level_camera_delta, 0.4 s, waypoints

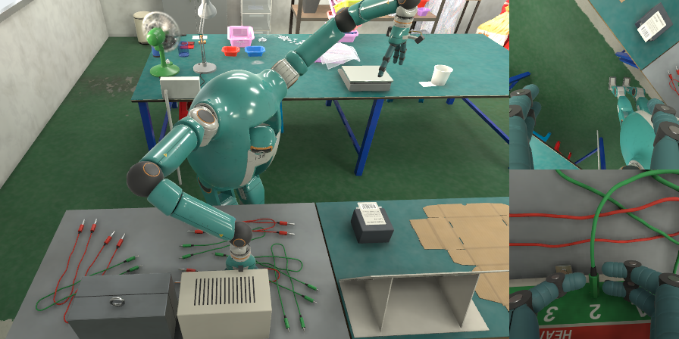R -24 1011 605, 1 100 -8, 100 -1 5, 17, tips 0 -17 130, 12 16 131, -12 16 131. L 506 531 1208, 0 100 0, -66 0 -75, 126, tips 0 75 145, 12 -74 147, -12 -74 147. Base. Camera 1052, 1 65 76, 100 -2 0

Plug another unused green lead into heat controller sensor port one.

R500484500500500500499t500500501m500500500 L500500500 B500500500
